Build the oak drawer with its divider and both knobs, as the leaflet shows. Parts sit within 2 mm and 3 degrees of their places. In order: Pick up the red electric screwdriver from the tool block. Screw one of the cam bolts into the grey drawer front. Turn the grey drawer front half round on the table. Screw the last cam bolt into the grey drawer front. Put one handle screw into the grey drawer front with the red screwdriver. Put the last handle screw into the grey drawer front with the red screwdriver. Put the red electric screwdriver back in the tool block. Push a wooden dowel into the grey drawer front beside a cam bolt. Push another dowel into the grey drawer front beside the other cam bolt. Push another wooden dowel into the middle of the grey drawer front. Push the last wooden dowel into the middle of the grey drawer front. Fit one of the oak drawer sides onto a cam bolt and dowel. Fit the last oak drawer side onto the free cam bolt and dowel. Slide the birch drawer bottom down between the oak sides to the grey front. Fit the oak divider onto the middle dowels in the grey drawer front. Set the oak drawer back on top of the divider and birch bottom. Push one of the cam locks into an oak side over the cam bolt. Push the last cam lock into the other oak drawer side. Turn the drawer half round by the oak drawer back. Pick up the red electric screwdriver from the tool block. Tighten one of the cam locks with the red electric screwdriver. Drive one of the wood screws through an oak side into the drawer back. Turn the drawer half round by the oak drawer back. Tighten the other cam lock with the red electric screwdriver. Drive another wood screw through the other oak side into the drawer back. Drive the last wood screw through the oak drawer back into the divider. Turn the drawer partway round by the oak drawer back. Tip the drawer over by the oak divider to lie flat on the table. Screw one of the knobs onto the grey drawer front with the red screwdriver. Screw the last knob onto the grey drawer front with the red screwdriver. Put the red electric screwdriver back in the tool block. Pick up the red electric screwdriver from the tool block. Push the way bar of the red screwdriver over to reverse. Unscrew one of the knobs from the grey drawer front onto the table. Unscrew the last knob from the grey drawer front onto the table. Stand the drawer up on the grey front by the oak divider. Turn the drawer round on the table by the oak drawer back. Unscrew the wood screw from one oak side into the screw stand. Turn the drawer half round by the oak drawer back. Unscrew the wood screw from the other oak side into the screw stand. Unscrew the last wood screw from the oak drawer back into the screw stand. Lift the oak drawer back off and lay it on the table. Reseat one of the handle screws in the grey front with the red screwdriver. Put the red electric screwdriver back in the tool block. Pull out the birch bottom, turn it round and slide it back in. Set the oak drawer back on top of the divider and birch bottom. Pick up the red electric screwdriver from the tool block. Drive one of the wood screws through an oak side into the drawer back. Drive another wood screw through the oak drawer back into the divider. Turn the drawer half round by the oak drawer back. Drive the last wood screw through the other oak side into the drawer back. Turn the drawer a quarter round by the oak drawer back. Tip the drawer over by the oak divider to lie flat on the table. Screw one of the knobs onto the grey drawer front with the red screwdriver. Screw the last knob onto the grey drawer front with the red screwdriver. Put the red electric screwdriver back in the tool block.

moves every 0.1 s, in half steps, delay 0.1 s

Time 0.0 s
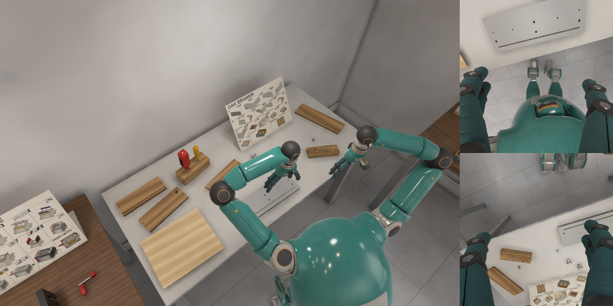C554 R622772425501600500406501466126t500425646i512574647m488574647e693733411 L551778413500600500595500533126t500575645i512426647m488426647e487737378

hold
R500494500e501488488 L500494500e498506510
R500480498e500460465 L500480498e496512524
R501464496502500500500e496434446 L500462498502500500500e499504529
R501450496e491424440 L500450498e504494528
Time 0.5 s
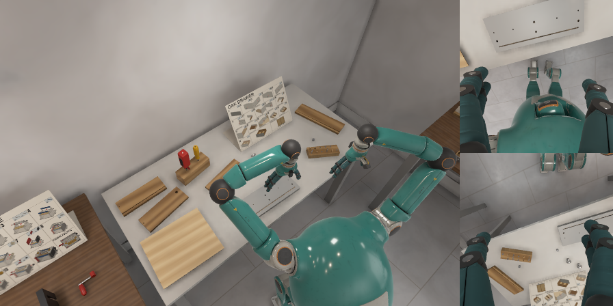C554 R622769425501600500406501467126t500425646i512574647m488574647e692730408 L551775413500600501595500533126t500575645i512426647m488426647e486739381

R501444496e487422441 L500444498e509486523
R500450500e487428450 L500450498e508480516
R500456500502500500500e489436460 L500456500502500500500e506476510
R500458500e494444474 L500460500e507476506
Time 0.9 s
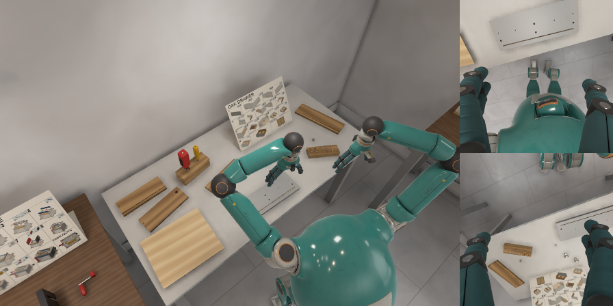C554 R622757424500600501406500467126t500425646i512574647m488574647e690713396 L551763412500600502595499532126t500575645i512426647m488426647e487736385

R500460500e497448487 L500462500500500500500e507478506
R500470502498500500500e497452497 L500472502e507482506
R499486506e496460501 L499486506498500500500e505494505
R498500508498500500500 L499502506496500499500e504506509
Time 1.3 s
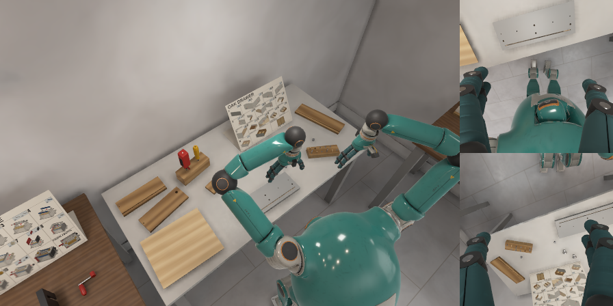C554 R622749424500600501406501467126t500425646i512574647m488574647e689702392 L551755412500600502595499532126t500575645i512426647m488426647e489731386

Le501510506
R500502500
hold
hold
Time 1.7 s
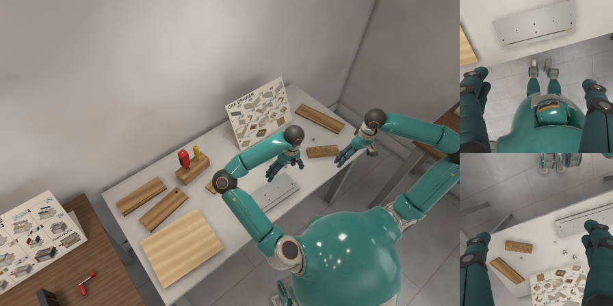C554 R622750425501600500406501467126t500425646i512574647m488574647e689700393 L551756413500600500595500533126t500575645i512426647m488426647e489733387

L486500497502500500500e485496484
L466506496506500499500e464490459
L438512492509500496500e440484422
L414518488514500495500e428488397
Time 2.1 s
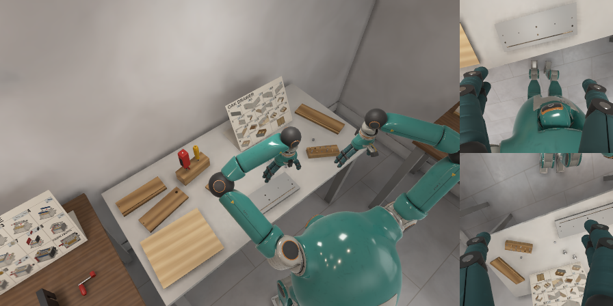C554 R622750425500600500406500467126t500425646i512574647m488574647e689699392 L548757413501600502595499533126t500575645i512426647m488426647e486731383

L400518487516500493500e426508388
L394518487518500494500e431522383
L390524489516500493500
L390522489518500494500
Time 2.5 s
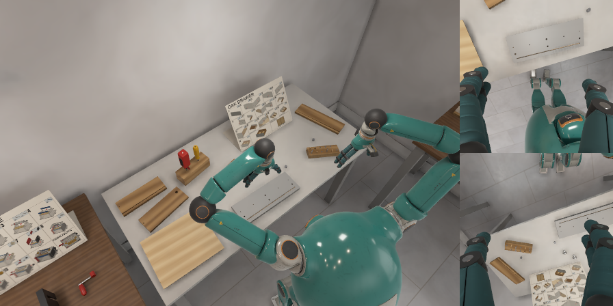C554 R622750425500600500406500467126t500425646i512574647m488574647e689699392 L525762410506599515594490532126t500575645i512426647m488426647e470732360

L392520487518500494500
L394520487517500496500
L400520489515500495500
L410518489514500495500
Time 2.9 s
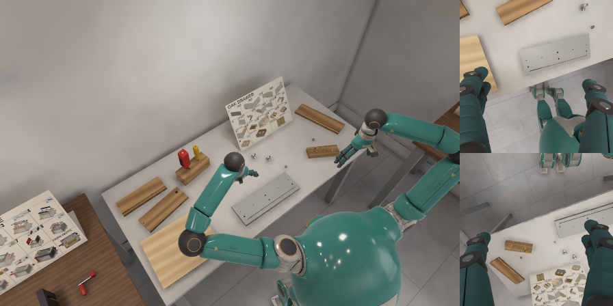C554 R622750425500600500406500467126t500425646i512574647m488574647e689699392 L504766409510596526594482530126t500575645i512426647m488426647e463738334

L432514492511500496500
L460508495506500499500
L482504498
hold
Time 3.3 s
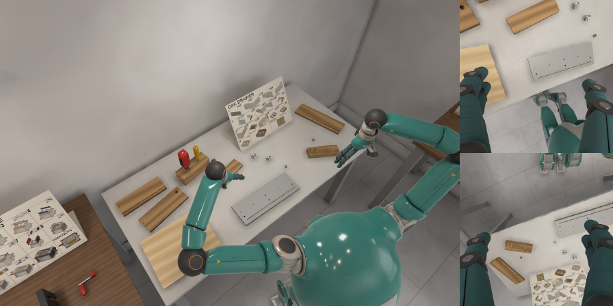C554 R622750425500600500406500467126t500425646i512574647m488574647e689699392 L489769407513593534593477528126t500575645i512426647m488426647e464738319

hold
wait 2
B502502501
B505506504
L498500501 B508511507
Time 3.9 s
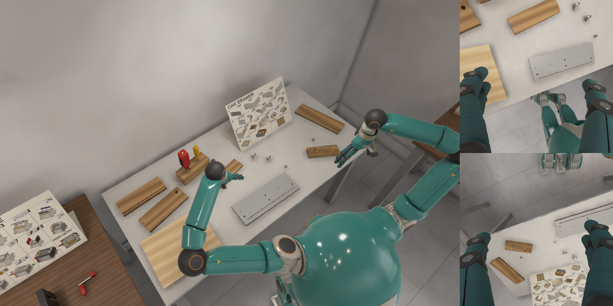C554 R622750425500600500406500467126t500425646i512574647m488574647e688699393 L489769407512593534593477529126t500575645i512426647m488426647e464738318

B511515510
B515519512
B518523514
R500500502 B520526516
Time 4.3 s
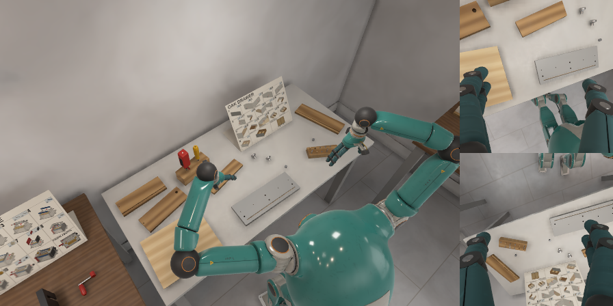C554 R612750428500600500407500464126t500425646i512574647m488574647e679699397 L479769406511593534592477531126t500575645i512426647m488426647e457738317

B522529518
B524532520
B526535522
B527537523
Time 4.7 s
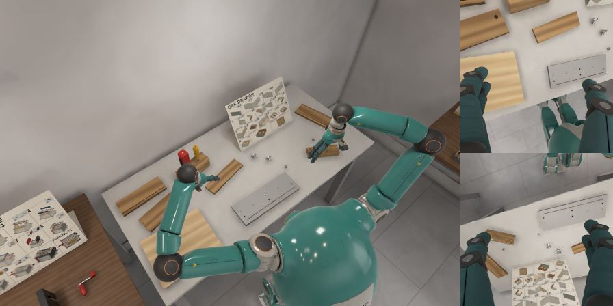C554 R592750433500600500409500459126t500425646i512574647m488574647e661699406 L461769404510593535590477536126t500575645i512426647m488426647e443738314

B528538524
B528538524
B529538524
B529538524
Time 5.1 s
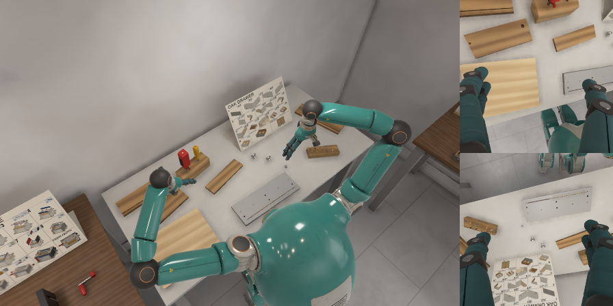C554 R565750438501600500412501453126t500425646i512574647m488574647e636699416 L436769400507593535588477542126t500575645i512426647m488426647e426738308

B528538524
B527537523
L499500498 B526535521
B525532520
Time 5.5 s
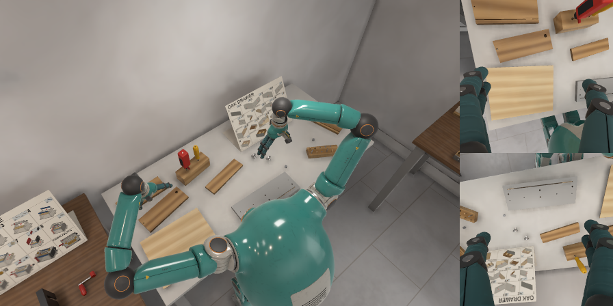C554 R542750441501600500415501447126t500425646i512574647m488574647e611699424 L415769395505593535585477548126t500575645i512426647m488426647e409738302

B523530519
B520527517
B517523515
B514519512
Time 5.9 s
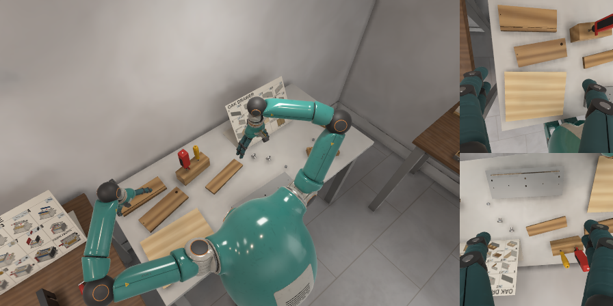C554 R517750442501600500419501442126t500425646i512574647m488574647e590699429 L393769388503593536581477553126t500575645i512426647m488426647e395738296

B512515510
B509511507
B505507504
hold
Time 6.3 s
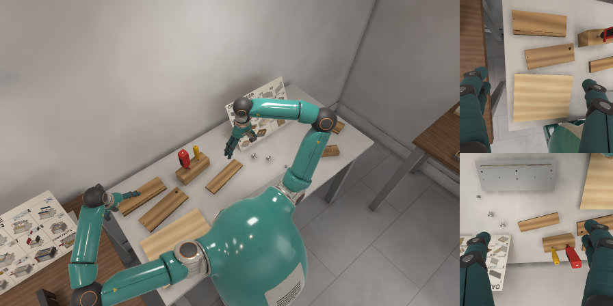C554 R506750442501600500420501439126t500425646i512574647m488574647e579699431 L385769384502593536580477556126t500575645i512426647m488426647e388738292

hold
hold
hold
hold
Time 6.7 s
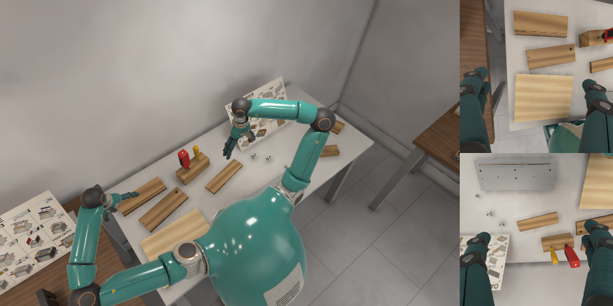C554 R505750442500600500421500439126t500425646i512574647m488574647e578699431 L383769383501593536580477556126t500575645i512426647m488426647e387738292

hold
hold
hold
hold
Rt500501500i500499500m500499500
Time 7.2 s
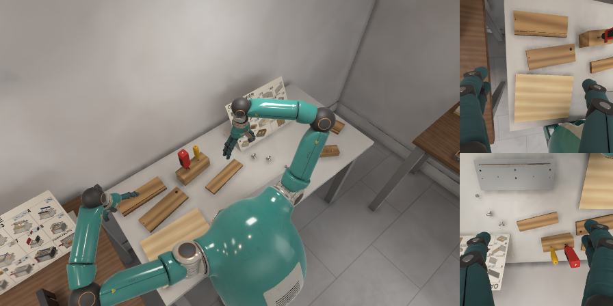C554 R505750442500600500421501439126t500425646i512574647m488574647e578699432 L383769384502593536580477556126t500575645i512426647m488426647e387738292

R496492499498496508500t500509500i500491500m500491500e511512515
R495482497496492518500t500512500i500488500m500488500e524526530
R490470498491486531500t500511500i500489500m500489500e539536534
R482458496488482544500t500508499i500490499m500490499e548544532
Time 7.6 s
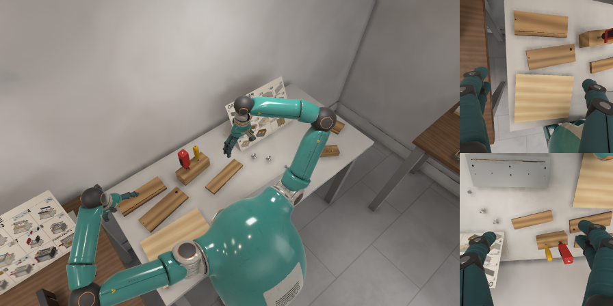C554 R503748441492600498424492436111t500435646i512563647m488563647e581702435 L383769384502593536580477556126t500575645i512426647m488426647e387738292

R479448493484476552500t500506500i500489500m500489500e551552535
R479444493483474556500t500506500i500489500m500489500
R477444495484474558500t500506500i500488500m500488500
R479444495485476556500t500507500i500489500m500489500
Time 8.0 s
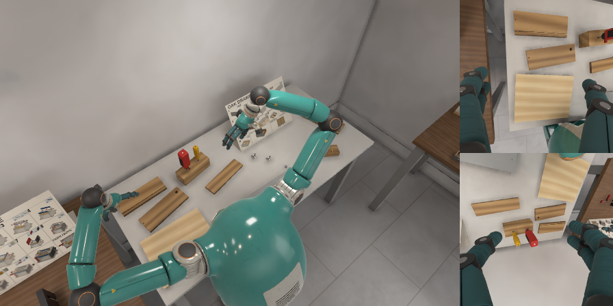C554 R499738440461591484442462428093t500442646i512552647m488552647e591712442 L383769384502593536580477556126t500575645i512426647m488426647e387738292

R486440505489482557500t500508500i500489500m500489500
R494434517495488558500t500508500i500495500m500495500
R501426529500492562500t500509500i500495500m500495500
R507420541503498564500t500509500
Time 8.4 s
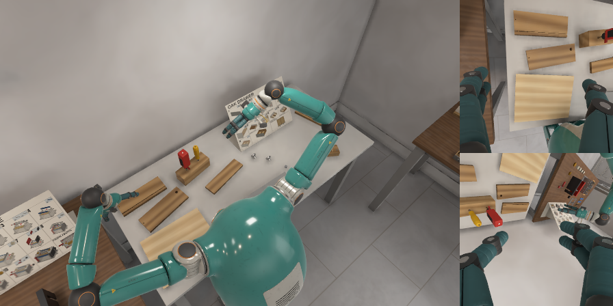C554 R495722441427561470478437425071t500452646i512540647m488540647e599725448 L383769384502593536580477556126t500575645i512426647m488426647e387738292

R510416545503500564500t500504500i500499500m500499500
R510418545505500565500t500510499i500489499m500489499
R511422550506504563500t500503500i500499500m500499500
R515428559504510561500t500511499i500492499m500492499
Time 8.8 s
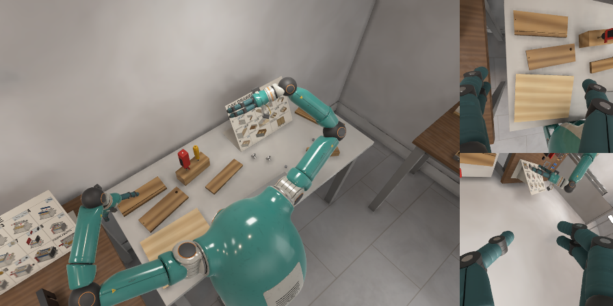C554 R496703451407521471510437423056t500461645i512534647m488534647e604739452 L383769384502593536580477556126t500575645i512426647m488426647e387738292

R522440573503516556500t500499500i500504500m500504500
R529452587502524552500i500503500m500503500
R532458598501530549500t500496500
R534460602501532548500
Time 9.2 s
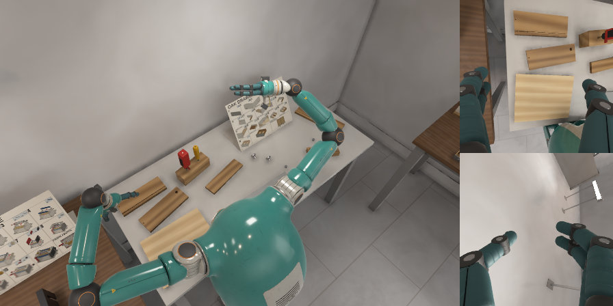C554 R501689468403482484523446419056t500463645i512536646m488536646e607751455 L383769384502593536580477556126t500575645i512426647m488426647e387738292

R531468604500534545500
R525480604497534538500
R513502604496534528500
R501522603492536517500
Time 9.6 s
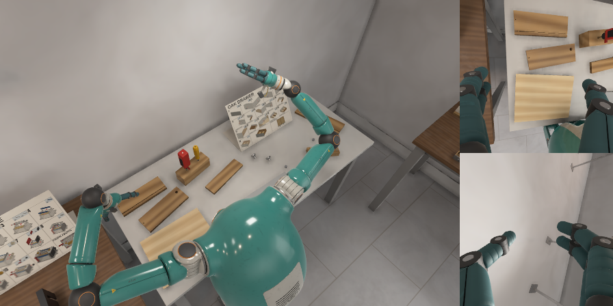C554 R507683491412454507518452414057t500462645i512536646m488536646e606761458 L383769384501593536580477556126t500575645i512426647m488426647e387738292

R492540605488536509500
R488548602486536505500
R485554601487536501500
R476556595486534497500
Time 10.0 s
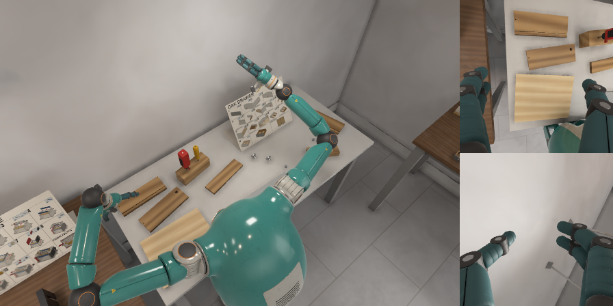C554 R506691514421450534499446416057t500462645i512536646m488536646e604763459 L383769384501593536580477556126t500575645i512426647m488426647e387738292

R461564577486526491500
R447570558488520483500
R441570540489514477500e477456511
R442568529489510475500
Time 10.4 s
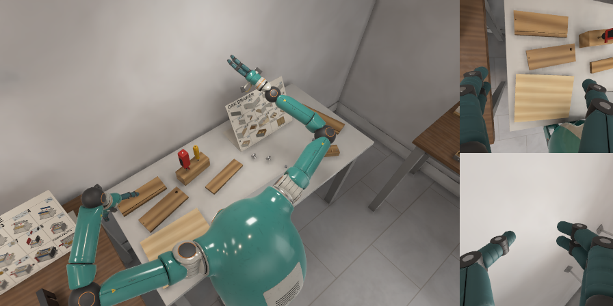C554 R497705530425460552479440423057t500462645i512536646m488536646e601757461 L383769384501593536580477556126t500575645i512426647m488426647e387738292

R443570526489508475500
R443570526490508473500e464478520
R435576524490508471500e457492527 Le502498500
R426584520491504467500
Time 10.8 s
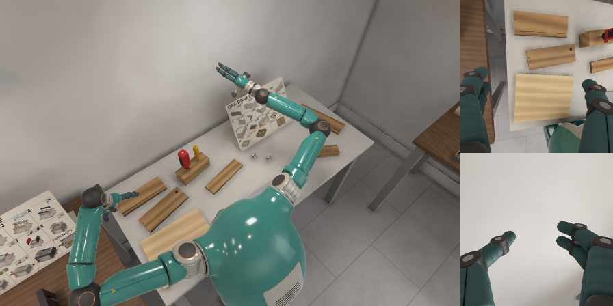C554 R487718536423475559465439429057t500462645i512537646m488537646e594750465 L383769384501593536580477556126t500575645i512426647m488426647e387738292

R422584510492502463500
R420580491495496460500
R420578473498488456500
R420578463500482455500
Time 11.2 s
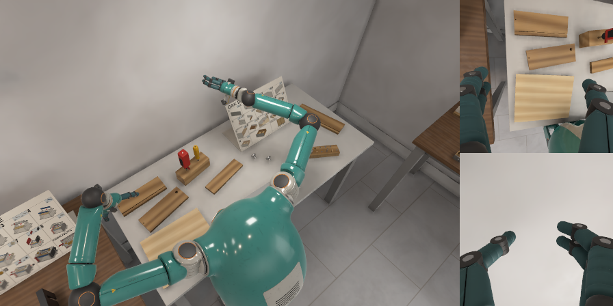C554 R470736538420499561449447432057t500462645i512537646m488537646e583747471 L383769384501593536580477556126t500575645i512426647m488426647e387738292

R417578458503480453500
R415580458503480453500
R418578456501480453500
R425574452503478451500
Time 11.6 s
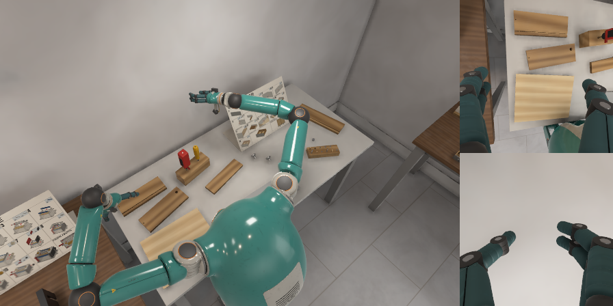C554 R453753530417525550444466424057t500462645i512537646m488537646e570739474 L383769384501593536580477556126t500575645i512426647m488426647e387738292

R434566448505474454500
R445558438507466454500
R453552427511460453500
R459550423511456451500
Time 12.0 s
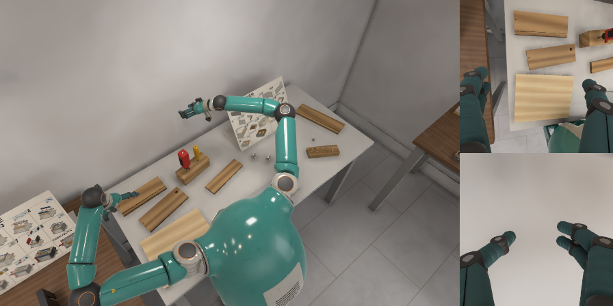C554 R437770516423555533455490411057t500462645i512537646m488537646e554735475 L383769384501593536580477556126t500575645i512426647m488426647e387738292

R462548423511456453500
R462546423511456453500
R465542428512456456500e421494488
R475534431510454457500e424490482
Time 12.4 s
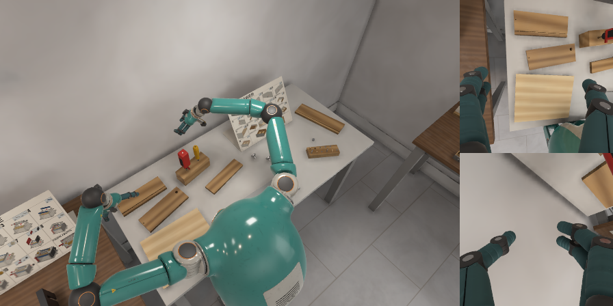C554 R430779501436575517481507402057t500462645i512537646m488537646e540735475 L383769384501593536580477556126t500575645i512426647m488426647e387738292

R487526433510454457500
R498514438508452459500
R507508442508450459500
R515504446507448461500
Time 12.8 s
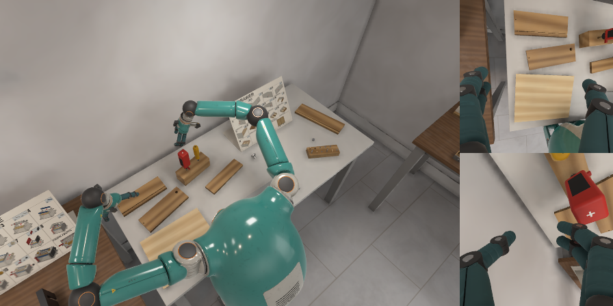C554 R427786485462592504524514404057t500462645i512537646m488537646e524734471 L383769384501593536580477556126t500575645i512426647m488426647e387738292

R515504444505448460500
R512504447505452462500
R509502451506456466500e449488465
R509502463506468475500e461490472
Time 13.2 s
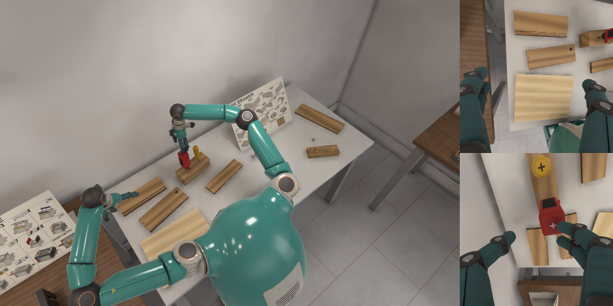C554 R430787474486599498557507418057t500462645i512537646m488537646e512733465 L383769384501593536580477556126t500575645i512426647m488426647e387738292

R507502477504480482500
R505502489500490490500
hold
R500500500500500500500
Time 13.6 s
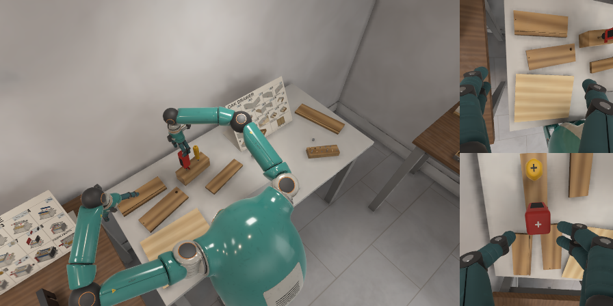C554 R432787469500600500571500430057t500462645i512537646m488537646e506732461 L383769384501593536580477556126t500575645i512426647m488426647e387738292

hold
R500502500
R504510501500498500500
R507522504
R507542504
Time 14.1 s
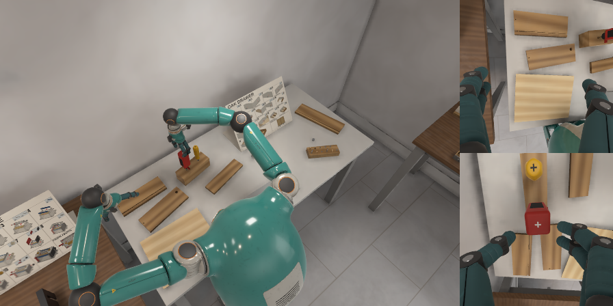C554 R432788468500600500572500430057t500462645i512537646m488537646e506733461 L383769384502593536580477556126t500575645i512426647m488426647e387738292

R505560503500498500500
R502568500e506526512
R500566500e503520507
R500566498e500528508
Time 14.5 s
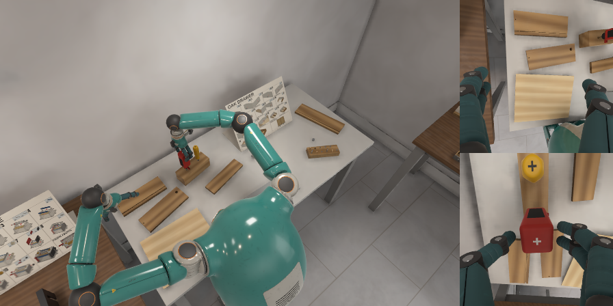C554 R433799469500600500572500431057t500462645i512537646m488537646e507737464 L383769384502593536580477556126t500575645i512426647m488426647e387738292

R500570498500500500500e498536510
R500554500e499524506
R500540500
R500520500
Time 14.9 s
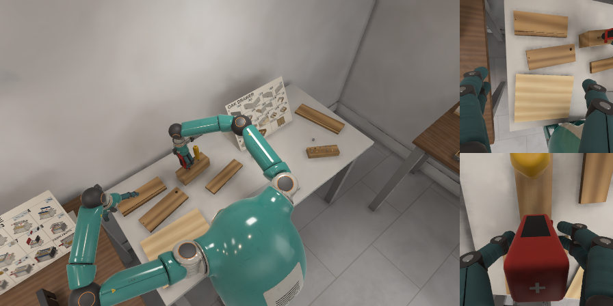C554 R433812469500600500572500431057t500462645i512537646m488537646e507743466 L383769384501593536580477556126t500575645i512426647m488426647e387738292

hold
hold
hold
R500502500
R500506500
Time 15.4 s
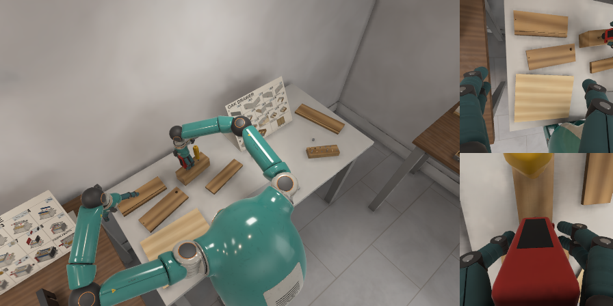C554 R433816469500600500572500431057t500462645i512537646m488537646e506745466 L383769384501593536580477556126t500575645i512426647m488426647e387738292

R500508500
R500510500
R500510500
R500510500
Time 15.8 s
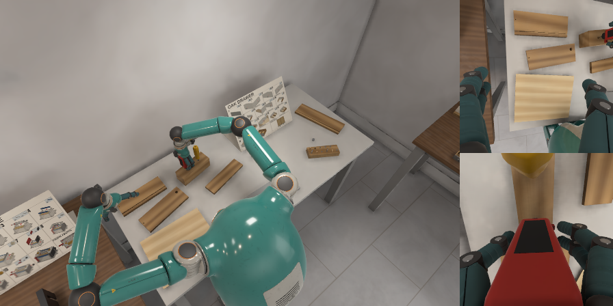C554 R433817469500600500572500431057t500462645i512537646m488537646e506746466 L383769384502593536580477556126t500575645i512426647m488426647e387738292

R500512500
R500500500
hold
hold
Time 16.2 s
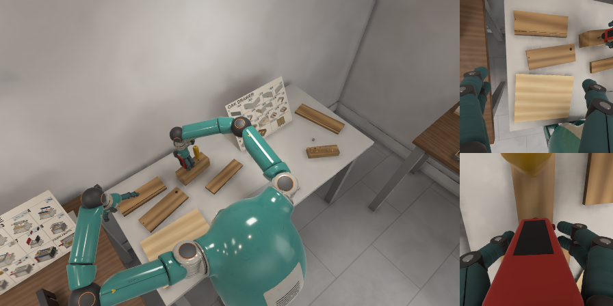C554 R433817469500600500572500431057t500462645i512537646m488537646e506746466 L383769383501593536580477556126t500575645i512426647m488426647e387738292

hold
hold
hold
Rt500507500i500493500m500493500
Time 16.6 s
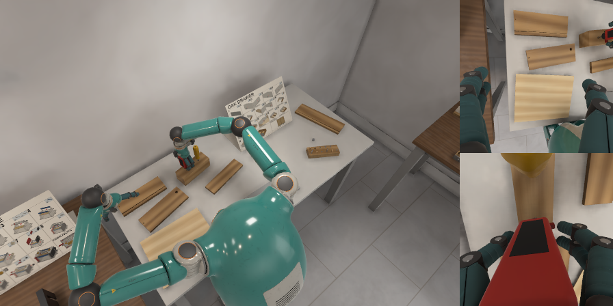C554 R433817469500600500572500431057t500462645i512537646m488537646e506746466 L383769384502593536580477556126t500575645i512426647m488426647e387738292

Rt500512500i500488500m500488500
Rt500512500i500488500m500488500
Rt500505500i500488500m500488500
Rt500514496i500491498m500491498
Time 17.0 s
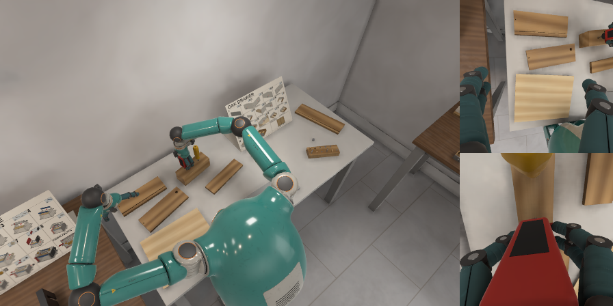C554 R433817469500600500572500431040t500470646i512527647m488528647e506746466 L383769384501593536580477556126t500575645i512426647m488426647e387738292

Rt500531486i500480492m500478491
Rt500545474i500469485m500467484
Rt500543475m500467485
Rt500544475i500467485m500465485
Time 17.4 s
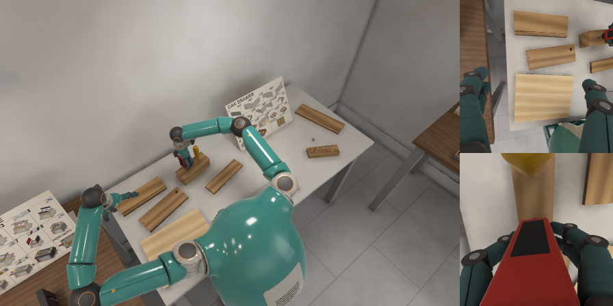C554 R433817469500600500572500431036t500472645i512524646m488526646e506746466 L383769384502593536580477556126t500575645i512426647m488426647e387738292

hold
hold
R500488500
R500472500
